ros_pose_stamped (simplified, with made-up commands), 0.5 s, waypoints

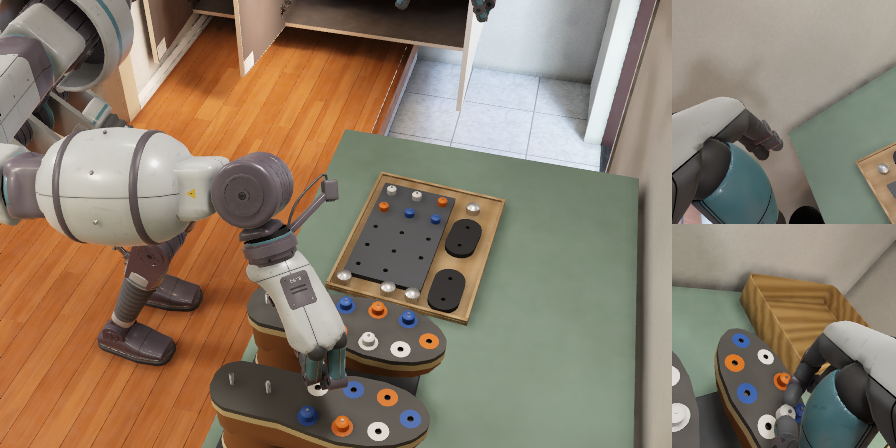R 731 -735 205, 0 1 -100, 65 -76 0, 3, tips 24 41 132, 27 73 135, 9 55 78. L 760 -25 346, 0 0 -100, -100 0 0, 119, tips 22 14 152, 30 -130 154, 6 -130 154. Base. Camera 922 -1332 1052, -19 70 -69, 97 26 0
right_pose: {position: {x: 0.7314, y: -0.7348, z: 0.2047}, orientation: {x: -0.938, y: -0.347, z: -0.002, w: 0.003}}
right_gripper: {position: 0.0031}
right_thumb: {thumb_x: 0.0244, thumb_y: 0.0407, thumb_z: 0.1324}
right_index: {index_x: 0.0269, index_y: 0.0730, index_z: 0.1347}
right_middle: {middle_x: 0.0090, middle_y: 0.0554, middle_z: 0.0784}
left_pose: {position: {x: 0.7602, y: -0.0246, z: 0.3460}, orientation: {x: 0.707, y: -0.707, z: 0.000, w: 0.000}}
left_gripper: {position: 0.1190}
left_thumb: {thumb_x: 0.0215, thumb_y: 0.0136, thumb_z: 0.1519}
left_index: {index_x: 0.0299, index_y: -0.1296, index_z: 0.1536}
left_middle: {middle_x: 0.0058, middle_y: -0.1302, middle_z: 0.1545}
base: {forward: 0.0000, left: 0.0000, turn_left: 0.000}

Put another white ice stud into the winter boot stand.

right_pose: {position: {x: 0.7316, y: -0.7377, z: 0.2008}, orientation: {x: -0.938, y: -0.347, z: -0.002, w: 0.000}}
right_gripper: {position: 0.0000}
right_thumb: {thumb_x: 0.0254, thumb_y: 0.0484, thumb_z: 0.1294}
right_index: {index_x: 0.0278, index_y: 0.0671, index_z: 0.1323}
right_middle: {middle_x: 0.0090, middle_y: 0.0554, middle_z: 0.0783}
left_pose: {position: {x: 0.7601, y: -0.0242, z: 0.3460}, orientation: {x: 0.707, y: -0.707, z: -0.001, w: 0.000}}
base: {forward: 0.0001, left: -0.0001, turn_left: 0.000}
